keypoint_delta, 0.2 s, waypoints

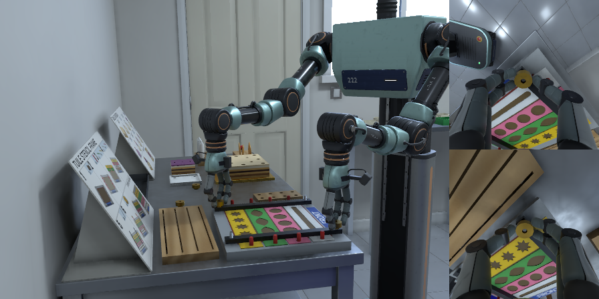R -33 392 1207, 0 100 0, 50 0 87, 26, tips 0 -23 146, 12 20 146, -12 21 147. L 261 392 1010, 1 100 0, -60 1 -80, 26, tips 0 22 145, 12 -21 146, -12 -21 146. Base. Camera 450, -1 20 98, 100 3 0

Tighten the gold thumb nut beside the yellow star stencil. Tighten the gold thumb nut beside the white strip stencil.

R500500500496500491505500508t500494500i500506501m500506500 L500500500495499493506499508t500505500i500495500m500494500 B500500500
